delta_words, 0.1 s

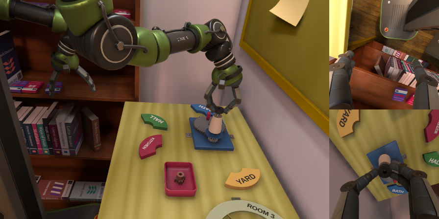R 208 393 684, 0 100 0, -95 0 31, 22, tips 0 -20 145, 12 20 146, -12 18 146. L -311 426 809, 9 100 3, -95 10 -28, 126, tips 0 75 145, 12 -74 147, -12 -74 147. Camera 1339, 4 51 86, 100 -7 0

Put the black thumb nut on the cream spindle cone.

R left 2 down 6 ccw 11 close 16t500515495i500487496m500488496 L right 0
